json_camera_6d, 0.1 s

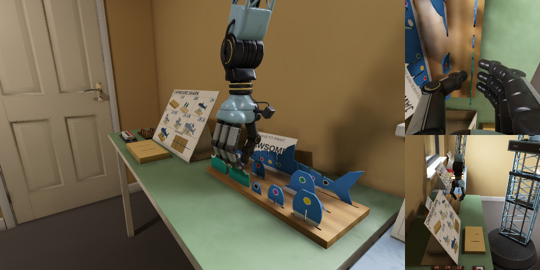R 103 64 563, 2 97 25, -85 15 -51, 20, tips 0 -23 176, 30 20 178, 0 20 178, -30 20 178. Camera 298, -2 -97 -25
{"arm": {"position": [0.103, 0.064, 0.563], "rotation": [0.530, 0.198, -0.824, -0.848, 0.149, -0.509], "gripper": 0.020, "thumb": [0.000, -0.023, 0.176], "index": [0.030, 0.020, 0.178], "middle": [0.000, 0.020, 0.178], "ring": [-0.030, 0.020, 0.178]}}

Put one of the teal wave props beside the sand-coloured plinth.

{"arm": {"position": [0.103, 0.086, 0.569], "rotation": [0.528, 0.198, -0.826, -0.849, 0.151, -0.507], "gripper": 0.011, "thumb": [0.000, -0.018, 0.176], "index": [0.030, 0.016, 0.178], "middle": [0.000, 0.016, 0.178], "ring": [-0.030, 0.016, 0.178]}}
